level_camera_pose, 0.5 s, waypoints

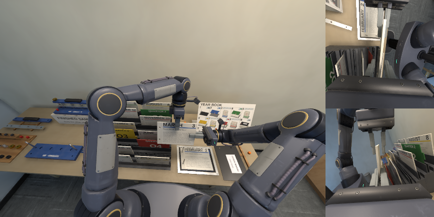R 156 523 325, -100 0 6, 5 34 94, 5. L 76 476 347, -2 94 -34, -6 -34 -94, 26. Base. Camera 1594, 0 70 71, 100 0 0
R539631331400500506505534594005 L519619337498594466494466406026 B500500500

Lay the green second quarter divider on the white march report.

R549639327400503508508552585000 L513611348498596472494472404026
